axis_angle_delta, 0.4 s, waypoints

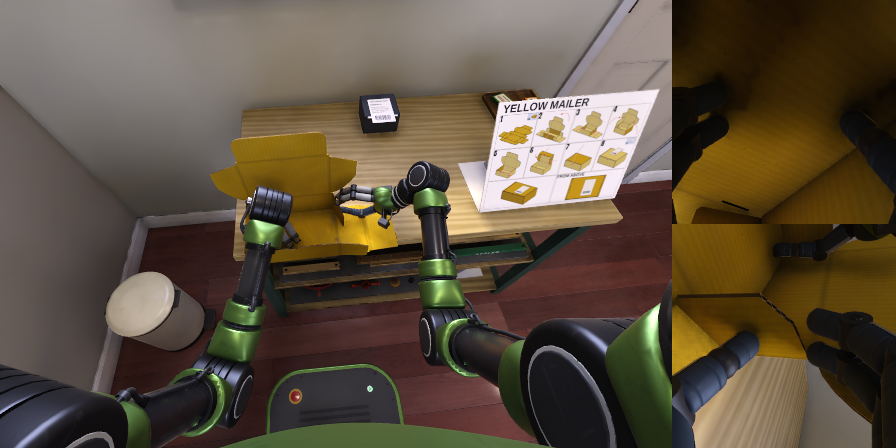R 572 -68 68, 18 95 -27, 5 26 96, 29, tips 0 -24 145, 12 22 146, -12 21 146. L 533 98 21, 6 -14 -99, 85 52 -2, 70, tips 0 45 146, 12 -42 147, -12 -43 147. Base. Head -5 59. Camera 97 -8 759, 51 -4 -86, -9 -100 0

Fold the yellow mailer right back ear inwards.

right position: 0.5 6.0 -0.2; rotation: -0.22 -0.98 -0.02 10.1; gripper: 3.0; thumb: 0.0 0.1 0.0; middle: 0.0 0.1 0.0
left position: -0.1 0.0 -1.2; rotation: -0.61 0.79 -0.09 0.9; gripper: 7.1; thumb: 0.0 0.2 0.0; index: 0.0 0.3 0.1; middle: 0.0 0.0 0.0
base: 0.0 0.0 0.0
